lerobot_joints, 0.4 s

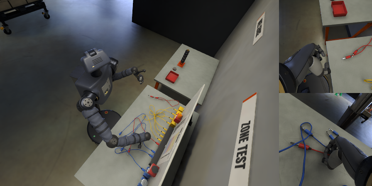R joints 58 29 -83 63 86 -104 -132, 455 -253 3, -3 -22 -98, -99 16 0, 0, tips 17 37 107, 19 51 108, 7 43 67, -9 40 59, -21 40 53. L joints -14 13 28 138 16 -103 86, 364 375 138, 44 -42 -79, -9 -90 43, 14, tips 17 -27 107, 17 -67 108, 6 -44 74, -10 -40 66, -21 -39 59. Torso joints 813. Base. Camera 482 -579 1311, -8 57 -82, 95 29 11
{"right_j1.pos": 57.7, "right_j2.pos": 29.0, "right_j3.pos": -83.1, "right_j4.pos": 62.8, "right_j5.pos": 86.5, "right_j6.pos": -103.8, "right_j7.pos": -131.7, "right_grip.pos": 0, "right_thumb_x.pos": 17.1, "right_thumb_y.pos": 37.4, "right_thumb_z.pos": 107.3, "right_index_x.pos": 19.2, "right_index_y.pos": 50.5, "right_index_z.pos": 108.5, "right_middle_x.pos": 6.5, "right_middle_y.pos": 43.5, "right_middle_z.pos": 66.7, "right_ring_x.pos": -9.5, "right_ring_y.pos": 40.3, "right_ring_z.pos": 58.7, "right_little_x.pos": -21.3, "right_little_y.pos": 40.4, "right_little_z.pos": 53.5, "left_j1.pos": -14.4, "left_j2.pos": 13.3, "left_j3.pos": 28.2, "left_j4.pos": 138.4, "left_j5.pos": 16.2, "left_j6.pos": -102.8, "left_j7.pos": 86.4, "left_grip.pos": 14, "left_thumb_x.pos": 17.1, "left_thumb_y.pos": -26.6, "left_thumb_z.pos": 106.8, "left_index_x.pos": 17.3, "left_index_y.pos": -67.2, "left_index_z.pos": 107.6, "left_middle_x.pos": 6.2, "left_middle_y.pos": -43.7, "left_middle_z.pos": 74.0, "left_ring_x.pos": -9.9, "left_ring_y.pos": -40.0, "left_ring_z.pos": 65.9, "left_little_x.pos": -21.0, "left_little_y.pos": -39.2, "left_little_z.pos": 59.4, "t1.pos": 813.4, "forward.pos": 0.0, "left.pos": 0.0, "turn_left.pos": 0.0}

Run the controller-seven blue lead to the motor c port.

{"right_j1.pos": 58.8, "right_j2.pos": 23.9, "right_j3.pos": -84.5, "right_j4.pos": 61.3, "right_j5.pos": 87.5, "right_j6.pos": -103.9, "right_j7.pos": -127.4, "right_grip.pos": 0, "right_thumb_x.pos": 18.2, "right_thumb_y.pos": 45.4, "right_thumb_z.pos": 102.3, "right_index_x.pos": 21.2, "right_index_y.pos": 42.6, "right_index_z.pos": 102.5, "right_middle_x.pos": 6.6, "right_middle_y.pos": 44.5, "right_middle_z.pos": 63.3, "right_ring_x.pos": -10.5, "right_ring_y.pos": 41.8, "right_ring_z.pos": 56.7, "right_little_x.pos": -21.4, "right_little_y.pos": 41.5, "right_little_z.pos": 51.2, "left_j1.pos": -14.4, "left_j2.pos": 13.3, "left_j3.pos": 28.2, "left_j4.pos": 138.3, "left_j5.pos": 16.2, "left_j6.pos": -102.7, "left_j7.pos": 86.4, "left_grip.pos": 14, "left_thumb_x.pos": 17.0, "left_thumb_y.pos": -26.3, "left_thumb_z.pos": 106.1, "left_index_x.pos": 17.3, "left_index_y.pos": -66.8, "left_index_z.pos": 108.2, "left_middle_x.pos": 6.2, "left_middle_y.pos": -43.8, "left_middle_z.pos": 74.2, "left_ring_x.pos": -10.0, "left_ring_y.pos": -40.5, "left_ring_z.pos": 65.8, "left_little_x.pos": -21.4, "left_little_y.pos": -39.1, "left_little_z.pos": 58.8, "t1.pos": 813.7, "forward.pos": 0.0, "left.pos": 0.0, "turn_left.pos": 0.0}
